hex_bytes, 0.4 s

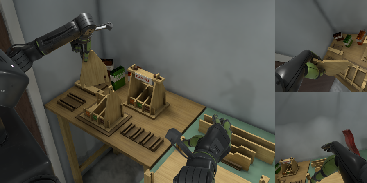R 143 581 587, -17 55 82, 84 -35 41, 96, tips 15 -12 123, 21 106 124, 4 106 125, -13 107 122, -28 104 102. L -258 681 1162, -7 99 -8, 41 -5 -91, 2, tips 15 -38 125, 24 -55 126, 7 -56 125, -10 -43 55, -22 -42 51. Base. Camera 1027, -2 60 80, 100 4 0

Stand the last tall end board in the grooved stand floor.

8038008038008008000008008008008008008008008008008008008008008008007A66F2A3A7F37A9444FFF800800800800800800800800800800800800800800800800800800
